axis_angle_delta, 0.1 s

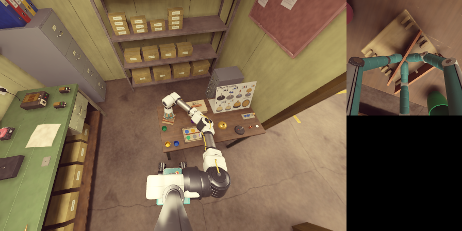R 611 23 851, 0 0 -100, -100 -8 0, 7, tips 0 -11 200, 9 6 199, -6 4 200. Base. Camera 49 -7 1939, 47 -1 -88, -3 -100 0

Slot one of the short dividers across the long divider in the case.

position: 0.0 0.0 0.1; gripper: 0.0; thumb: 0.0 0.4 -0.1; index: -0.3 -0.2 -0.1; middle: 0.4 -0.3 -0.2
base: 0.0 0.0 0.0
